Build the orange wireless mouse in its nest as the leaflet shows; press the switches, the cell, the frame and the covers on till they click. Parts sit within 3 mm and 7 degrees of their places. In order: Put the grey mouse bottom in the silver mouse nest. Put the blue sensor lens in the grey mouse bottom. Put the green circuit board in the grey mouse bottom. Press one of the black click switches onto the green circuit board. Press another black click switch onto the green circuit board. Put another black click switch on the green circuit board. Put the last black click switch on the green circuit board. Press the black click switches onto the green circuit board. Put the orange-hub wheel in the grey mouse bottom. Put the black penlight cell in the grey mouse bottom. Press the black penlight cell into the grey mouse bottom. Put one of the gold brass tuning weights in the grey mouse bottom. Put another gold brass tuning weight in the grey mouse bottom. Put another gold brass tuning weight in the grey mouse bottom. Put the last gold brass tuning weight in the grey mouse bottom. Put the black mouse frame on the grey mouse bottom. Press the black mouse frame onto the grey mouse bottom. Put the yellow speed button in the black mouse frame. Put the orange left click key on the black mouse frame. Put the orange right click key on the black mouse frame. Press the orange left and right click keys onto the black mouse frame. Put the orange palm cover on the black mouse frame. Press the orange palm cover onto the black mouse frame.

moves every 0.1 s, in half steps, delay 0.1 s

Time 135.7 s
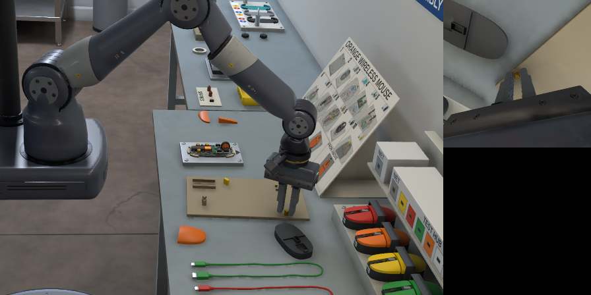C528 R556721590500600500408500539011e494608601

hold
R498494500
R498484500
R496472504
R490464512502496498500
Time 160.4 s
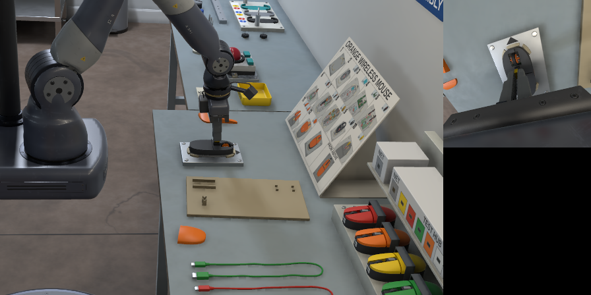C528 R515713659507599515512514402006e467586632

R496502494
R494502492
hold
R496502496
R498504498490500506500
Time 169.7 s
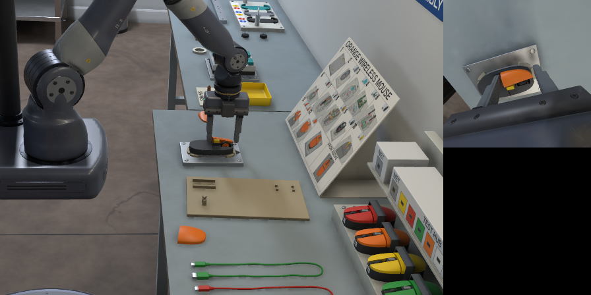C528 R519716664500600500599500513060e472591639

R496460510500516498500
R492458532500532500500
R486466558500550500500
R480478580500566500500
R478488588500576500500
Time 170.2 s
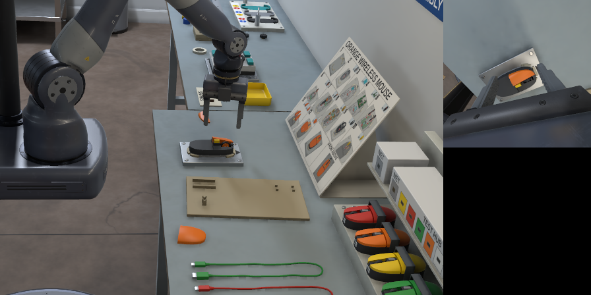C528 R517708671500600500599500489074e467589641

R476496592500582500500
R476500592500584500500
R476508590502582500500
R478512586502576498500
R480518576500568500500
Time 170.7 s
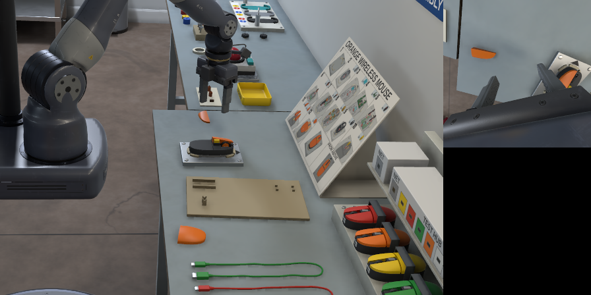C528 R511707696500600500566500425074e465593653

R482524564500558500500
R488528546502542500500
R494528524502526500500
R498520506502514500500
hold
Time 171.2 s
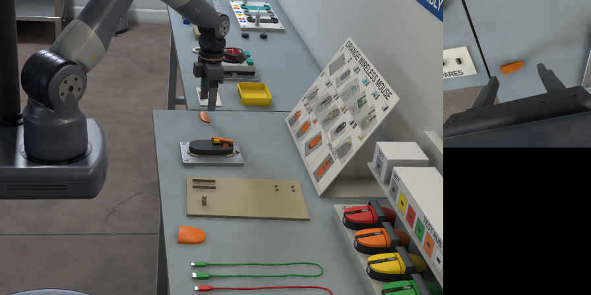C528 R507714711500600499524500403074e466601664

R498500498
hold
hold
R494512504500500500492
R490526510500502500500
R492532508
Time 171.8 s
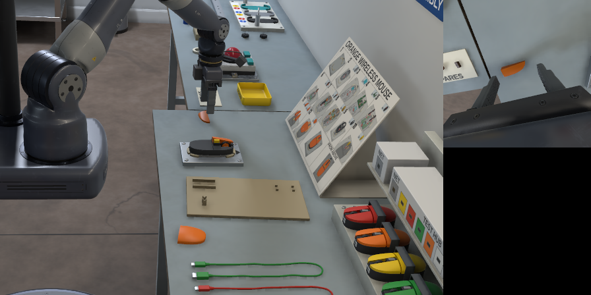C528 R507716712500600500523500403069e466601664

R496530502
R498524498
R498520498
R500514498
R500508498
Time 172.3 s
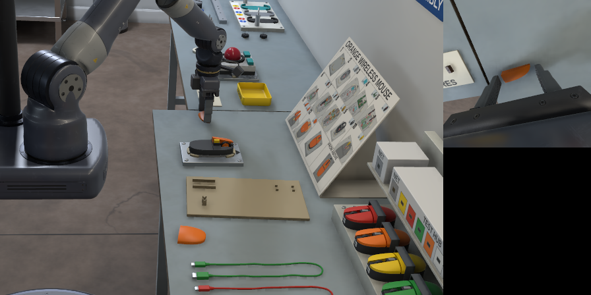C528 R506724713500600500522500402066e468606668

hold
R498500498
hold
hold
R500498498500500500481
hold
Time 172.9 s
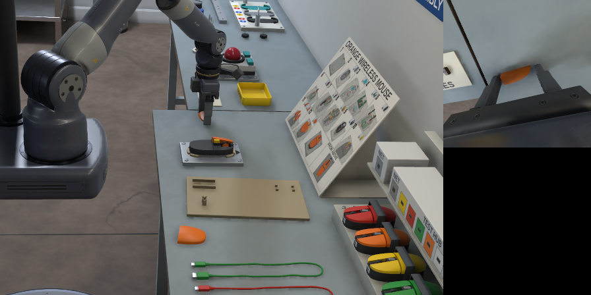C528 R506725713500600500522500402060e468607668

hold
hold
R498496498
R498488498500500498492
R498478496500498498500
R502466486500486500500
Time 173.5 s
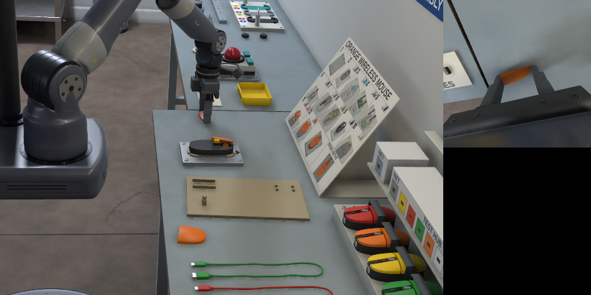C528 R506723713500600500522500402052e467605667

R508456470500474500500
R512456448500462502500
R516460430500452502500
R520466416500442500500
R520470410500436500500
